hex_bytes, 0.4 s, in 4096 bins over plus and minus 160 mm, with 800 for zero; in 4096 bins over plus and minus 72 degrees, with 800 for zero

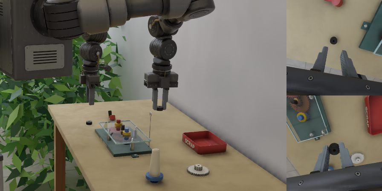R 80 449 1519, 0 100 0, 96 0 29, 23. L -198 523 1802, 0 100 0, 40 -1 -92, 30. Base. Camera 627, 1 26 97, 100 -5 0

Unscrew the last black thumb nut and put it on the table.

4FA96A96D7FE7FECFCFFF92DC7C7417FE801828B9D800800800
